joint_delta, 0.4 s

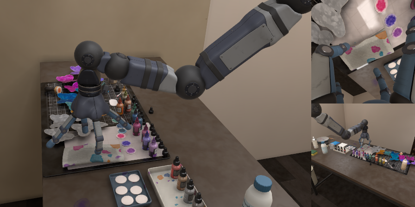R joints -18 38 74 0 -112 -113, 474 152 965, 1 0 -100, -66 75 0, 90, tips 0 -53 147, 114 0 129, 0 53 147, -113 0 131. Torso joints 626. Base. Camera 176 842 1489, 15 -87 -47, -97 -21 7

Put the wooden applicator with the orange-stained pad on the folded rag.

R500502497499499501526t500483503i486500510m500517502r512500509 B500500500
